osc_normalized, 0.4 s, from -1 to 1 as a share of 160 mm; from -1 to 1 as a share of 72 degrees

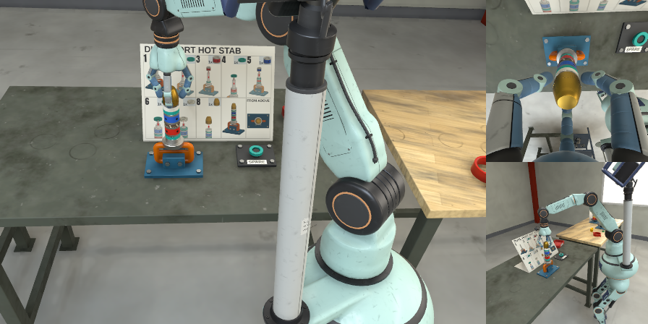R 516 194 244, 0 0 -100, -83 -56 0, 48, tips 0 -32 147, 28 16 146, -28 16 146. Base. Camera -403 528 849, 65 -40 -65, -49 -87 6

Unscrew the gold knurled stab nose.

[0.000, 0.000, 0.000, 0.000, 0.000, 0.097, 0.67, 0.000, 0.046, 0.000, -0.031, -0.016, 0.000, 0.031, -0.016, 0.000, 0.000, 0.000, 0.000]
